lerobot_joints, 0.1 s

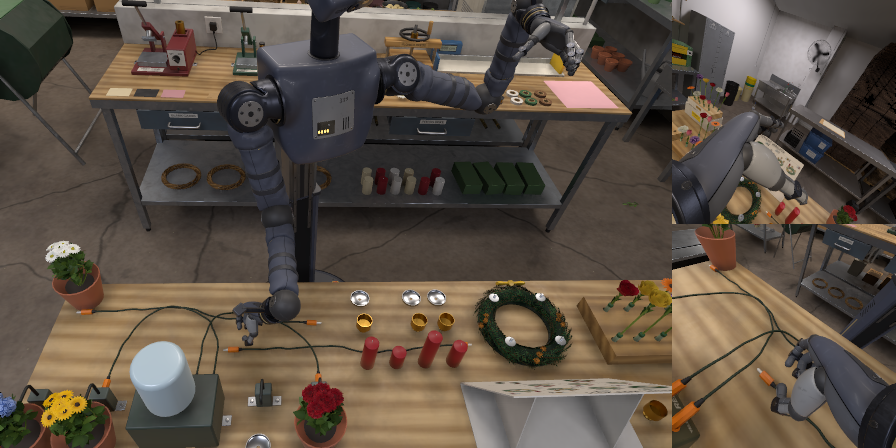R joints 11 -9 21 89 -44 -115 162, 367 -382 60, 13 -43 -89, -99 2 -16, 15, tips 17 26 107, 17 69 108, 7 44 74, -10 40 66, -22 39 59. L joints 29 66 45 118 94 -88 72, 387 381 706, 48 -78 -40, -88 -44 -20, 96, tips 15 12 123, 21 -106 124, 4 -106 125, -13 -107 122, -28 -104 102. Torso joints 896. Base. Camera 993 -514 1114, -60 38 -71, 48 88 7
{"right_j1.pos": 11.5, "right_j2.pos": -9.0, "right_j3.pos": 21.3, "right_j4.pos": 88.9, "right_j5.pos": -44.4, "right_j6.pos": -115.2, "right_j7.pos": 161.5, "right_grip.pos": 16, "right_thumb_x.pos": 16.6, "right_thumb_y.pos": 25.8, "right_thumb_z.pos": 106.6, "right_index_x.pos": 17.0, "right_index_y.pos": 69.0, "right_index_z.pos": 107.5, "right_middle_x.pos": 6.6, "right_middle_y.pos": 43.7, "right_middle_z.pos": 73.8, "right_ring_x.pos": -9.7, "right_ring_y.pos": 40.4, "right_ring_z.pos": 65.9, "right_little_x.pos": -21.6, "right_little_y.pos": 39.3, "right_little_z.pos": 59.0, "left_j1.pos": 29.3, "left_j2.pos": 65.9, "left_j3.pos": 44.8, "left_j4.pos": 118.4, "left_j5.pos": 94.2, "left_j6.pos": -88.4, "left_j7.pos": 72.2, "left_grip.pos": 100, "left_thumb_x.pos": 15.0, "left_thumb_y.pos": 12.0, "left_thumb_z.pos": 123.1, "left_index_x.pos": 21.1, "left_index_y.pos": -105.6, "left_index_z.pos": 124.2, "left_middle_x.pos": 4.0, "left_middle_y.pos": -106.2, "left_middle_z.pos": 125.3, "left_ring_x.pos": -12.6, "left_ring_y.pos": -106.9, "left_ring_z.pos": 121.5, "left_little_x.pos": -28.2, "left_little_y.pos": -104.4, "left_little_z.pos": 102.2, "t1.pos": 896.4, "forward.pos": 0.0, "left.pos": 0.0, "turn_left.pos": 0.0}

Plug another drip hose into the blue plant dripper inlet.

{"right_j1.pos": 12.2, "right_j2.pos": -8.9, "right_j3.pos": 22.2, "right_j4.pos": 86.8, "right_j5.pos": -43.9, "right_j6.pos": -115.1, "right_j7.pos": 164.2, "right_grip.pos": 16, "right_thumb_x.pos": 16.4, "right_thumb_y.pos": 25.7, "right_thumb_z.pos": 106.2, "right_index_x.pos": 16.8, "right_index_y.pos": 69.2, "right_index_z.pos": 107.6, "right_middle_x.pos": 6.6, "right_middle_y.pos": 43.7, "right_middle_z.pos": 73.9, "right_ring_x.pos": -9.7, "right_ring_y.pos": 40.4, "right_ring_z.pos": 65.9, "right_little_x.pos": -21.4, "right_little_y.pos": 39.3, "right_little_z.pos": 59.1, "left_j1.pos": 29.3, "left_j2.pos": 65.9, "left_j3.pos": 44.8, "left_j4.pos": 118.4, "left_j5.pos": 94.2, "left_j6.pos": -88.4, "left_j7.pos": 72.1, "left_grip.pos": 100, "left_thumb_x.pos": 15.0, "left_thumb_y.pos": 12.0, "left_thumb_z.pos": 123.1, "left_index_x.pos": 21.1, "left_index_y.pos": -105.6, "left_index_z.pos": 124.2, "left_middle_x.pos": 4.0, "left_middle_y.pos": -106.2, "left_middle_z.pos": 125.3, "left_ring_x.pos": -12.6, "left_ring_y.pos": -106.9, "left_ring_z.pos": 121.5, "left_little_x.pos": -28.2, "left_little_y.pos": -104.4, "left_little_z.pos": 102.2, "t1.pos": 896.0, "forward.pos": 0.1, "left.pos": 0.0, "turn_left.pos": 0.0}
